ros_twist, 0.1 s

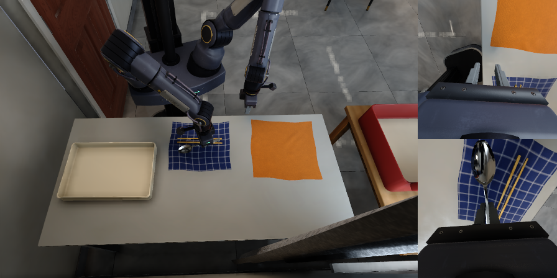R 444 5 86, 0 0 -100, -100 -3 0, 8. L 333 259 87, 0 0 -100, 93 -38 0, 34. Base. Camera 897 -142 986, -45 17 -88, 33 94 1

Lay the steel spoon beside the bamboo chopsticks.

right_twist: {linear: {x: -0.007, y: 0.009, z: 0.003}, angular: {x: 0.00, y: 0.00, z: 0.00}}
right_gripper: {position: 0.000}
left_twist: {linear: {x: -0.007, y: 0.009, z: 0.000}, angular: {x: 0.00, y: 0.00, z: 0.00}}
left_gripper: {position: 0.034}
cmd_vel: {linear: {x: -0.071, y: 0.197}, angular: {z: -0.46}}
